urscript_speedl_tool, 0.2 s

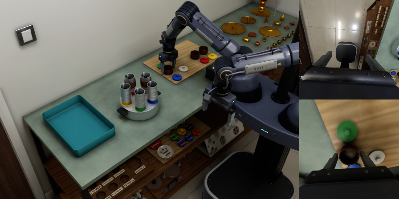R 93 1169 1622, 0 100 0, 86 0 51, 72. L 247 882 907, 0 100 0, -66 0 75, 110. Base. Camera 2011, -1 66 75, 100 2 0

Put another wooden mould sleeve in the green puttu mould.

speedl(in_tool([0.001, -0.001, 0.006, 0.00, 0.00, 0.00]), a=5) # right
rq_move(88) # right
speedl(in_tool([0.000, 0.000, 0.000, 0.00, 0.00, 0.00]), a=5) # left
rq_move(0) # left
set_base([0.000, 0.000, 0.00])
